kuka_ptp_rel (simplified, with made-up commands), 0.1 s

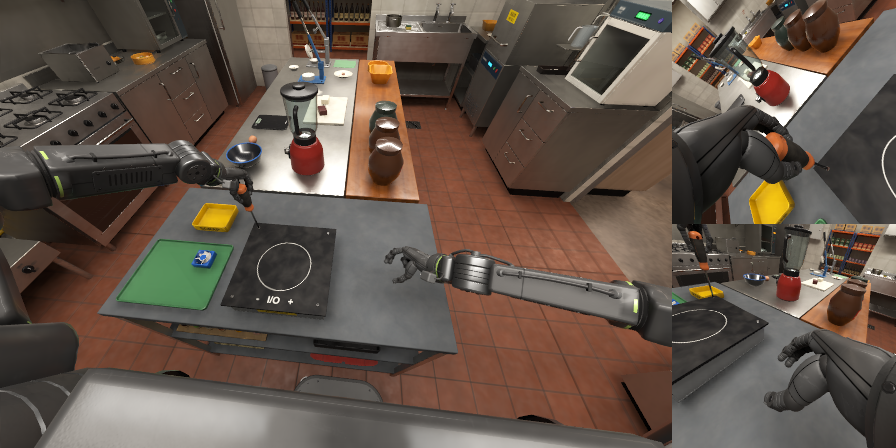R joints 67 63 -105 122 28 -24 88, 418 -116 173, -13 51 -85, 97 25 1, 44, tips 12 11 104, 20 67 105, 5 68 105, -8 34 55, -18 33 50. L joints 108 59 -131 93 80 -31 30, 578 326 252, -3 0 -100, -98 21 3, 26, tips 13 -18 104, 20 -56 105, 5 -57 105, -9 -36 47, -18 -35 43. Torso joints 917. Base. Head 6 52. Camera 128 7 721, 62 6 -78, 10 -99 0

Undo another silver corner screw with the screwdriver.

R: PTP_REL {A1 0.05, A2 0.01, A3 -0.04, A4 -0.04, A5 0.07, A6 0.06, A7 -0.04}
R: GRIP(44.3)
L: PTP_REL {A1 -1.69, A2 -1.41, A3 2.37, A4 0.90, A5 -4.31, A6 -7.72, A7 12.14}
L: GRIP(10.8)
